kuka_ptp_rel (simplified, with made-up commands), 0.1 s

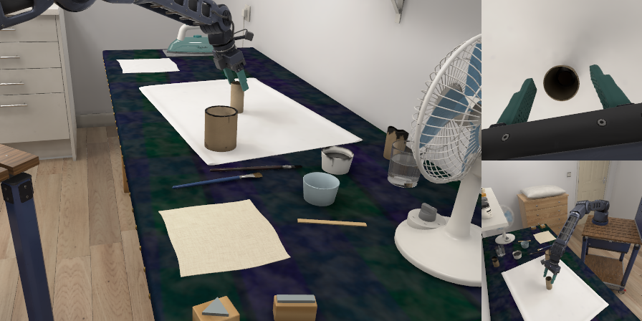R joints -71 71 16 41 -28 49 28, 422 976 858, 20 35 -91, 87 -50 0, 72. Camera 1089 -324 1269, -40 81 -43, 89 46 4

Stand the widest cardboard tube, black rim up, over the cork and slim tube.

PTP_REL {A1 0.96, A2 -2.85, A3 -0.10, A4 4.34, A5 0.07, A6 -1.38, A7 0.37}
GRIP(81.1)
